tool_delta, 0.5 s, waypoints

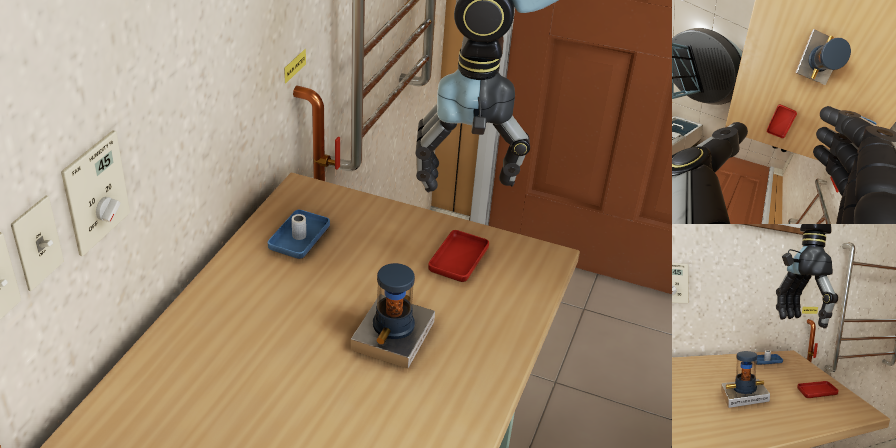R 204 823 1213, 0 100 0, -99 0 12, 94, tips 0 -62 176, 30 55 178, 0 55 178, -30 55 178. Camera 1083, 0 61 79, 100 0 0

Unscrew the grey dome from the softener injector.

R531528522501501596492t500505500i500497500m500497500r500497500
